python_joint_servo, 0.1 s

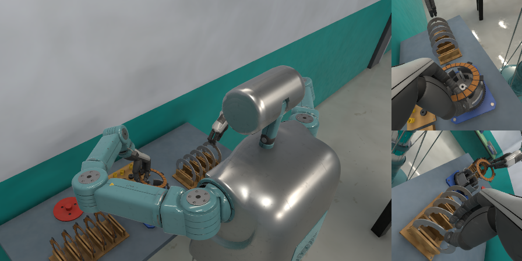R joints 88 66 -111 88 131 -53 -97, 430 -336 156, 13 0 -99, -6 100 -1, 18, tips 15 30 124, 21 63 126, 4 63 125. L joints 81 28 -90 81 104 -72 -26, 432 96 194, -34 24 -91, -12 95 30, 8, tips 15 -30 124, 15 -63 125, 7 -45 63. Torso joints 418. Base. Camera -261 653 1142, 50 -61 -62, -72 -69 9
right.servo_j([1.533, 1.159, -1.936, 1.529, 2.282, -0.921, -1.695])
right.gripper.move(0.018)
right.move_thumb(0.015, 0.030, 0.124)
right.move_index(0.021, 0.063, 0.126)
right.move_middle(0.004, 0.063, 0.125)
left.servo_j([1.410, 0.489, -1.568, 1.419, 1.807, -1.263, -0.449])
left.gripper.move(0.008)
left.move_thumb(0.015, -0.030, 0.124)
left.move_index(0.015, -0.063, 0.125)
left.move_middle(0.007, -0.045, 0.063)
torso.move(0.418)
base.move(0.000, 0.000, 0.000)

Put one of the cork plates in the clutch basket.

right.servo_j([1.532, 1.158, -1.936, 1.528, 2.282, -0.921, -1.695])
left.servo_j([1.304, 0.504, -1.500, 1.336, 1.895, -1.225, -0.655])
left.gripper.move(0.000)
left.move_thumb(0.017, -0.045, 0.120)
left.move_index(0.017, -0.048, 0.121)
